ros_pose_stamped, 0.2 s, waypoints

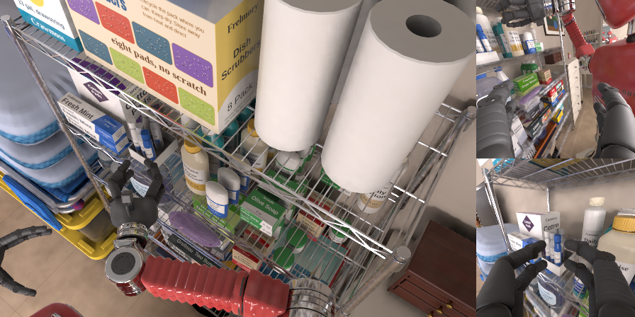R 444 -176 1353, 99 -10 -9, -10 -100 0, 28, tips 18 -22 147, 18 22 147, -18 22 147, -18 -22 147. L 357 111 1149, -23 -97 -7, -95 24 -19, 126, tips 18 74 147, 18 -74 147, -18 -74 147, -18 74 147. Camera -57 -295 2108, 55 -11 -83, -17 -98 2
right_pose: {position: {x: 0.4437, y: -0.1765, z: 1.3533}, orientation: {x: 0.736, y: -0.034, z: 0.675, w: 0.034}}
right_gripper: {position: 0.0276}
right_thumb: {thumb_x: 0.0184, thumb_y: -0.0221, thumb_z: 0.1469}
right_index: {index_x: 0.0184, index_y: 0.0216, index_z: 0.1465}
right_middle: {middle_x: -0.0184, middle_y: 0.0215, middle_z: 0.1466}
right_ring: {ring_x: -0.0184, ring_y: -0.0221, ring_z: 0.1467}
left_pose: {position: {x: 0.3569, y: 0.1112, z: 1.1486}, orientation: {x: 0.394, y: -0.615, z: 0.473, w: 0.492}}
left_gripper: {position: 0.1261}
left_thumb: {thumb_x: 0.0184, thumb_y: 0.0740, thumb_z: 0.1466}
left_index: {index_x: 0.0184, index_y: -0.0741, index_z: 0.1465}
left_middle: {middle_x: -0.0184, middle_y: -0.0741, middle_z: 0.1465}
left_ring: {ring_x: -0.0184, ring_y: 0.0741, ring_z: 0.1465}

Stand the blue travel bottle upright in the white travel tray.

right_pose: {position: {x: 0.4255, y: -0.1725, z: 1.3608}, orientation: {x: 0.736, y: -0.041, z: 0.675, w: 0.041}}
right_gripper: {position: 0.0277}
right_thumb: {thumb_x: 0.0184, thumb_y: -0.0214, thumb_z: 0.1468}
right_index: {index_x: 0.0184, index_y: 0.0217, index_z: 0.1464}
right_middle: {middle_x: -0.0184, middle_y: 0.0216, middle_z: 0.1465}
right_ring: {ring_x: -0.0184, ring_y: -0.0228, ring_z: 0.1466}
left_pose: {position: {x: 0.3569, y: 0.1106, z: 1.1486}, orientation: {x: 0.395, y: -0.615, z: 0.473, w: 0.492}}
